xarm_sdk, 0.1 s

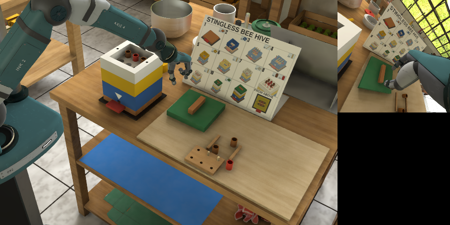R 295 612 192, 6 2 -100, 32 95 4, 24, tips 15 19 125, 16 74 126, 6 43 74. Base. Camera 904 -393 1053, -41 63 -66, 82 57 4
arm.set_servo_cartesian([294.9, 611.6, 192.1, 177.6, 2.9, 161.4])
arm.set_gripper_position(215)
arm.move_thumb(14.9, 19.5, 124.7)
arm.move_index(15.5, 73.9, 125.9)
arm.move_middle(6.5, 43.5, 73.9)
base.move(0.0, 0.0, 0.0)

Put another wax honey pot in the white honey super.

arm.set_servo_cartesian([349.3, 607.9, 167.9, 177.4, 4.5, 158.9])
arm.move_thumb(15.1, 19.3, 124.7)
arm.move_index(15.5, 74.0, 125.9)
arm.move_middle(6.4, 43.7, 73.1)
